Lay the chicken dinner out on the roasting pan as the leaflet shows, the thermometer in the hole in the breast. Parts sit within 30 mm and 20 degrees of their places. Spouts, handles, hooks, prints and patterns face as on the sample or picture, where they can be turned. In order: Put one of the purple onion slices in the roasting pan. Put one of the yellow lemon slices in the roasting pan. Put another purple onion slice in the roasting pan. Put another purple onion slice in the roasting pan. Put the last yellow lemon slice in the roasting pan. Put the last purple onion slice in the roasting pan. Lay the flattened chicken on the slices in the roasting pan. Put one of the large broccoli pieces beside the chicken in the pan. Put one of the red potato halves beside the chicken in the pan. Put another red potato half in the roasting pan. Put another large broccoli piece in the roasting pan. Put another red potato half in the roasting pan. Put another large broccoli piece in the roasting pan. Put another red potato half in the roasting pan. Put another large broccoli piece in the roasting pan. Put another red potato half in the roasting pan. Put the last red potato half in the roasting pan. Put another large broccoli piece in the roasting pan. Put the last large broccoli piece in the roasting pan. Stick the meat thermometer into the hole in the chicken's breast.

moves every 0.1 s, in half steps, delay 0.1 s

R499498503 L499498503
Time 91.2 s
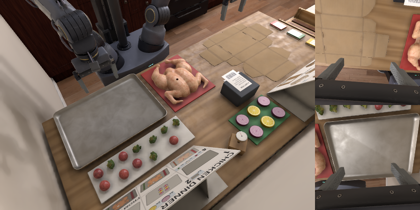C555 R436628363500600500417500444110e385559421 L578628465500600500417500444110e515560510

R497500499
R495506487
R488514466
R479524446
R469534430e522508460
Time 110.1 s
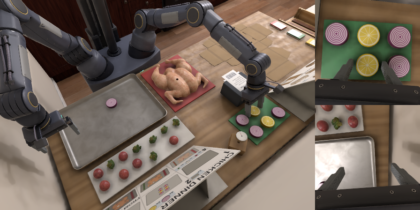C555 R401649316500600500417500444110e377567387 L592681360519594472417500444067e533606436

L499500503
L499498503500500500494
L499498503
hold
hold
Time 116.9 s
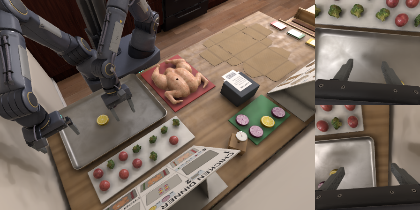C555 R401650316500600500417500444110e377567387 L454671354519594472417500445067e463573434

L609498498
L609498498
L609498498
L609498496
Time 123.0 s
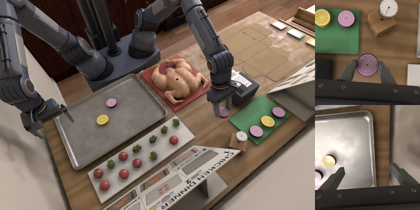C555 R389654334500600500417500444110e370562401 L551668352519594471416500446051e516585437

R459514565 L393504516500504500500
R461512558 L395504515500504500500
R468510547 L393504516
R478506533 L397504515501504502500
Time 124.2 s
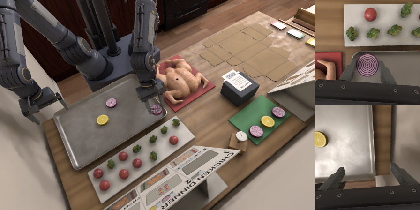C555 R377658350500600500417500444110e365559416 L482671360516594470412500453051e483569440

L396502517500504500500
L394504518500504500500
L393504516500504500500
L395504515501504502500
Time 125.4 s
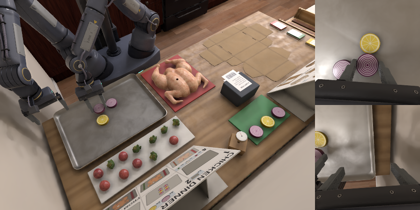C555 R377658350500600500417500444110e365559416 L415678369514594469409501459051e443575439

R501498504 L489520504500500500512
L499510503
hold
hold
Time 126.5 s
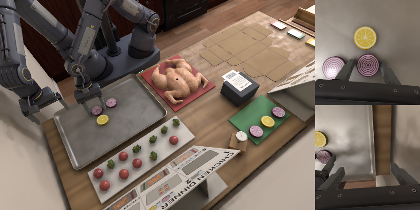C555 R377658350500600500417500444110e365559416 L413682369514594469409501459063e439578438

hold
L505484502
L513468500
L540458494501504502500
L570460488501508502500
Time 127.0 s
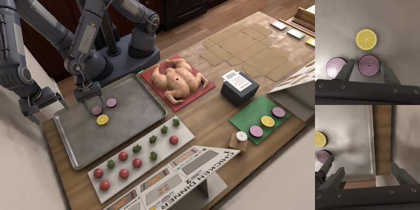C555 R377658350500600500417500444110e365559416 L414679369514594469409500459063e441576439

L590468485505516502500
L600478484509526501504
L600484482511536502500
L600484484514544504500
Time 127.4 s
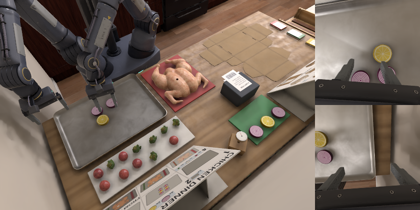C555 R378658350500600500417500444110e365559416 L432672366509595471404500471063e458571438

L601486486516550503500
L601486486517554500500
L605486485518556498500
L603484485518556496500
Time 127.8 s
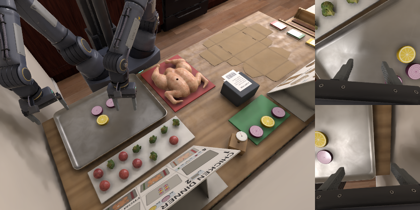C555 R378658350500600500417500444110e365559416 L454669362498598481400500507067e483572435

L604484487517554494500
L604486487516554492500
L604486487516554490500
L607486486515554488500
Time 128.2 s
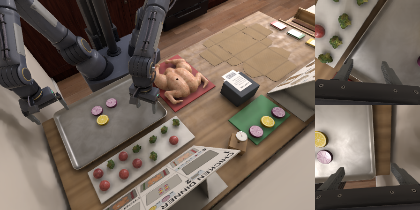C555 R377658350500600500417500444110e365559416 L477666358497600496411500546067e498579431

L609486483512554487500
L609484483512556487500
L610484483510556486500
L606484482507554485500
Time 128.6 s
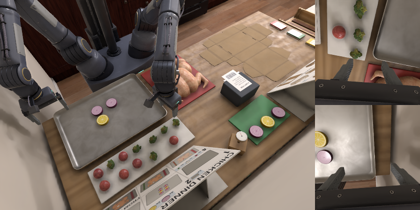C555 R377658350500600500417500444110e365559416 L501663354506600506438499578067e504586427

L610484483507554483500
L610484481506554481500
L609484479504554480500
L610482476502556480500
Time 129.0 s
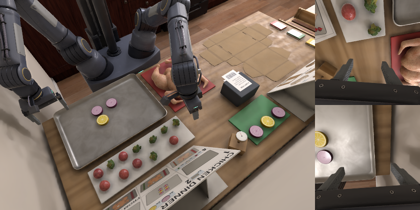C555 R378658350500600500417500444110e365559416 L524660350520598506473499596067e508592424

L608484477500556481500
L608482477498556482500
L608482477496554482500
L610484474493554481500
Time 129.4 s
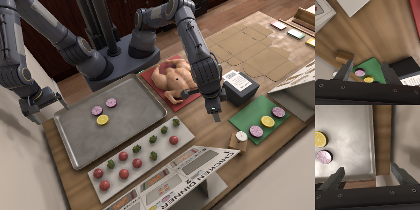C555 R378658350500600500417500444110e365559416 L548657345534594495514500599067e513596424

L607492473492556482500
L605500474492554484500
L599518474491548486500
L587538476490542489500
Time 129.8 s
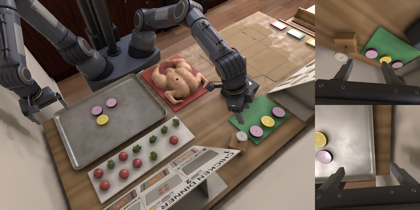C555 R378658350500600500417500444110e365559416 L572655339540588476552499585067e521602427

L568560483491530493500
L545574489494520496500
L521564493497512497500
L506542498
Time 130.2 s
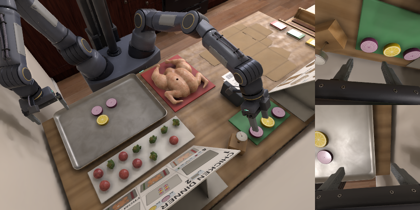C555 R378658350500600500417500444110e365559416 L587667335538585463571499570067e529614427

L498520501
L499504503
hold
hold
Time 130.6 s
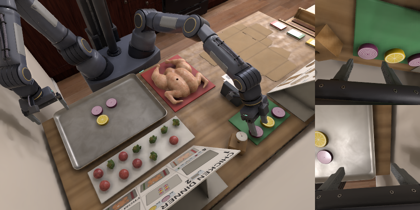C555 R378658350500600500417500444110e365559417 L588673334538584461572499569067e530617427

hold
hold
L496498501
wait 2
L499498503
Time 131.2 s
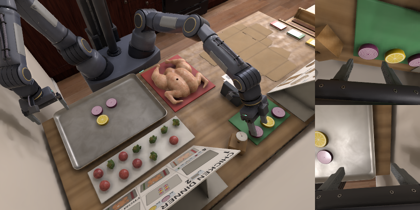C555 R378658350500600500417500444110e365559416 L588673334538584461572499569067e530617427

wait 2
L499512503
L499526504
L499530504
L501526502
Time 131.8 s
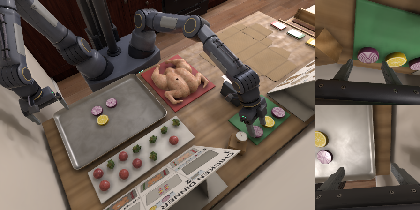C555 R378658350500600500417500444110e365559416 L588677334538584461572499569067e530618427

L499518503
L499508503
hold
hold
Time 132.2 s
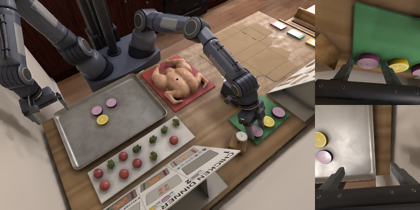C555 R378658350500600500417500444110e365559416 L588680334538584461572499569067e531619427

L501498502498500501494
hold
hold
hold
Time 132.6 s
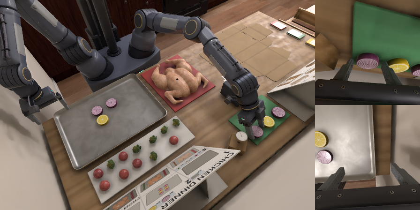C555 R378658350500600500417500444110e365559416 L588680334538584461572500569066e531619427

L499498503500500500494
hold
L499500503500500500494
hold
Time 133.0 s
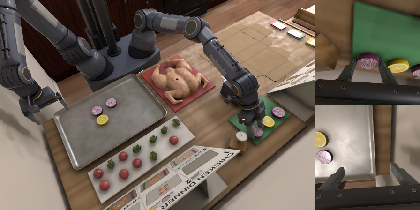C555 R378658350500600500417500444110e365559416 L588680334537584461572500569052e531619427

hold
hold
L497484503500500500497
L495464504
L482434504e498466511
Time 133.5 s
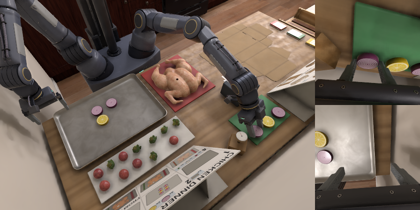C555 R378658350500600500417500444110e365559416 L587678334537584461572500569050e531619427

L462418507
L436420510
L414440513
L400466516
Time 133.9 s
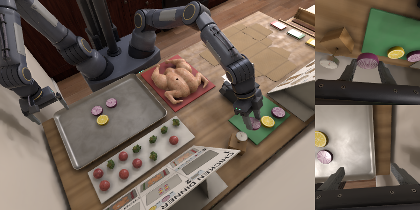C555 R378658350500600500417500444110e365559417 L577663336538584461572500569050e529606431

L391484517
L391500517
L393508516
L393512516
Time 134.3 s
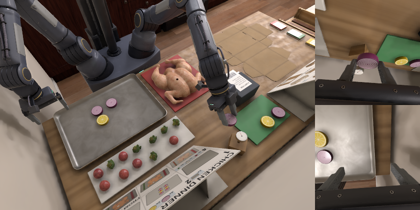C555 R378658350500600500417500444110e365559416 L554661339538584461572500569050e522591437

L394512518
L391512517
L391512517
L390512517
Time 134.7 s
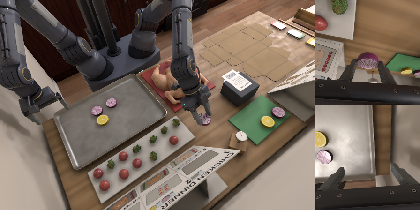C555 R378658350500600500417500444110e365559416 L530664342538584460572500569050e513583437

L393510516e459486487
L391512517e459490485
L391512517
L391512517
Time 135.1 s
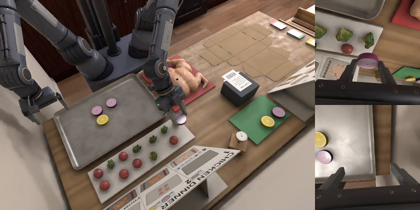C555 R378658350500600500417500444110e365559416 L506666345538584461572500569050e504579434

L393512516
L390512517
L390510517
L394514518
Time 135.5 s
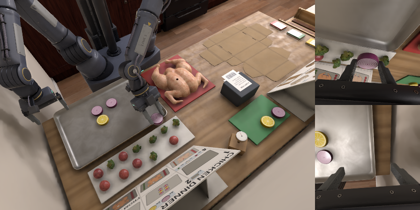C555 R377658350500600500417500444110e365559416 L482669348538584461572500569050e492578431

L393516516
L391520517
L398522517
L412530514
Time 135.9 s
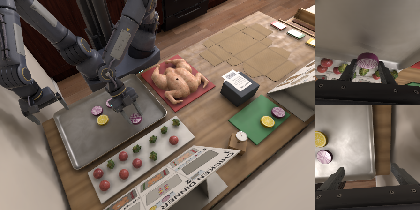C555 R377658350500600500417500444110e365559416 L459673351538584461572500569050e478579426

L432536511
L460532508
L485522505500500500513
L499508503
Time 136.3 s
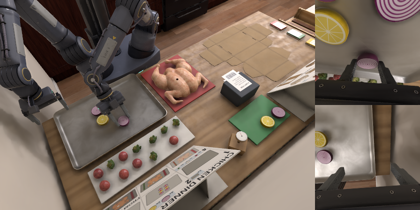C555 R377658350500600500417500444110e365559416 L446680353538584461572500569050e468584422

L499502503
hold
hold
hold
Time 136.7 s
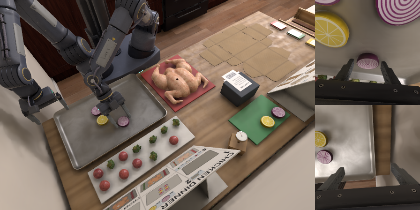C555 R377658350500600500417500444110e365559416 L446681353538584461572500569063e467585421

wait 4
L503498503
hold
hold
L501500502
hold
L503496501
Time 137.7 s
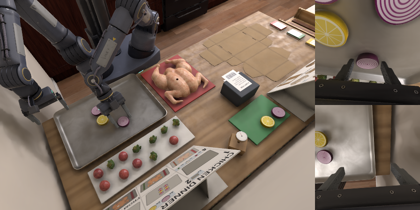C555 R377658350500600500417500444110e365559416 L447681353538584461572500569063e467585421

L505484502
L513468502
L542458500
L571454498500498500504
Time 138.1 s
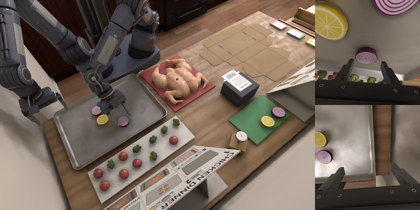C555 R377658350500600500417500444110e365559416 L449677352538584461572500569063e469583423

L594462497500496500500
L605476497499496498500
L608488499497494499500
L607492497497492499500
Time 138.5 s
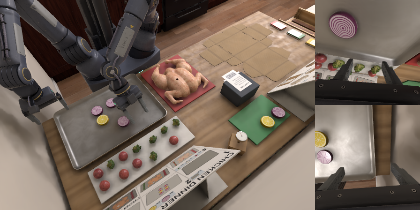C555 R378658350500600500417500444110e365559416 L470670352539584462570499571067e481578428

L611496497499492498500e558502514
L611498497499492498500
L609498496497492499500
L609496496497492499500
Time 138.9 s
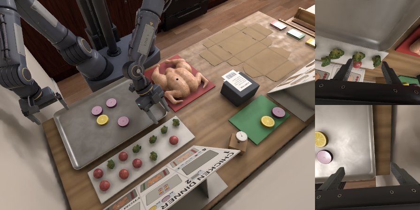C555 R378658350500600500417500444110e365560416 L494670350542583464566500575067e493577432

L613496497499490498500
L611498497499490498500
L611498497497492499500
L609498498497492499500
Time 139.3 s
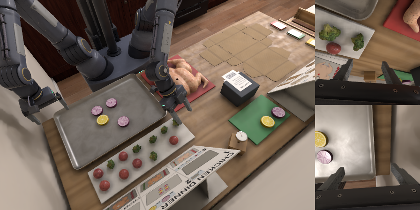C555 R378658350500600500417500444110e365559416 L518670349545582466561499580067e502579434

L609498498499492498500
L609498496499492498500
L611496495497492499500
L611498497497492499500
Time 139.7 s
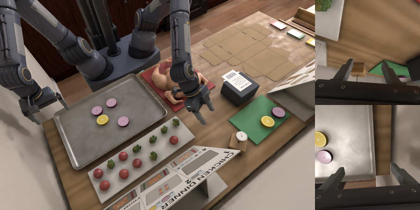C555 R378658350500600500417500444110e365559416 L542670348548582468556500583067e511583435

L609498498499492498500
L607498497499492498500
L609496498499492496500
L608498499497492499500
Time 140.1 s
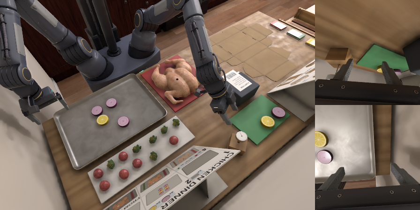C555 R378658350500600500417500444110e365559416 L566670347551581471550499586067e520590435

L607498497497492499500
L611500497499492496500
L606504495499494498500
L596508496
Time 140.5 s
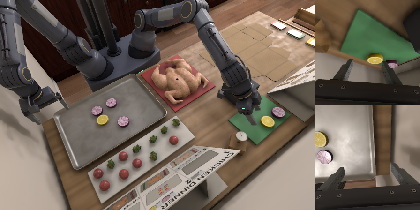C555 R378658350500600500417500444110e365559417 L590670346553580473545499589067e527602432

L568512500497498499500
L540512501
L515506499499500498500
L505502502
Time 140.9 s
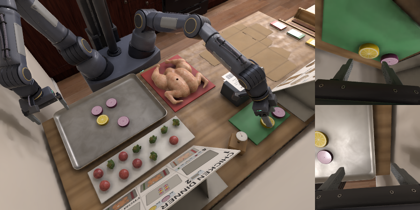C555 R378658350500600500417500444110e365559417 L603673345554580474544500590067e531616428

hold
hold
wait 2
L498496501
L496496499
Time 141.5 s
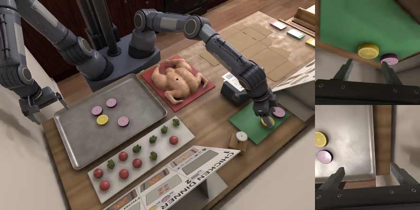C555 R378658350500600500417500444110e365559417 L603673345554580474544500590067e531618427

hold
hold
hold
L499512504
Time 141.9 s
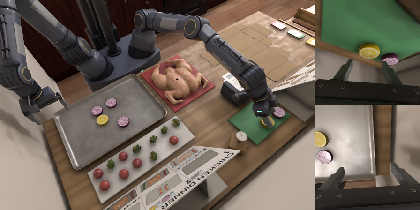C555 R378658350500600500417500444110e365559417 L603673345554580474544500590067e530618427

L502526506
L502532506
L499528504
L497518503
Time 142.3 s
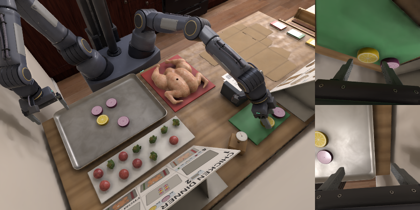C555 R378658350500600500417500444110e365559417 L603677346554580474544500590067e531619427

L499506503
hold
hold
L498498501500500500494
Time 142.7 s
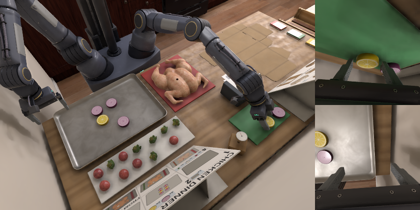C555 R378658350500600500417500444110e365559417 L603680346554580474544500590067e532620427

hold
L499500503
hold
L501498502500500500494
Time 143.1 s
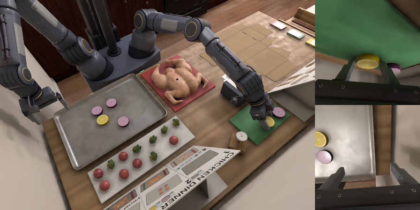C555 R378658350500600500417500444110e365559417 L603681346554580474544500590061e531620427

hold
L499498503500500500494
hold
L499498503
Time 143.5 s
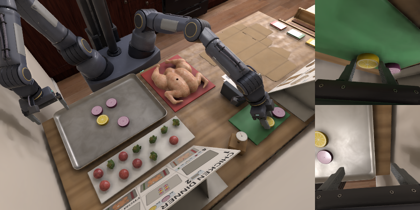C555 R378658350500600500417500444110e365559417 L603680346554580474544499590052e531620427

L499498503498500501497
hold
hold
hold
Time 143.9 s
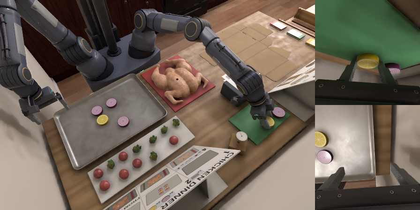C555 R378658350500600500417500444110e365559417 L603680346554580473544500590051e532620427

L494486502500500500497
L484470503
L456460507
L426462513
L406472516500502500500e478414529
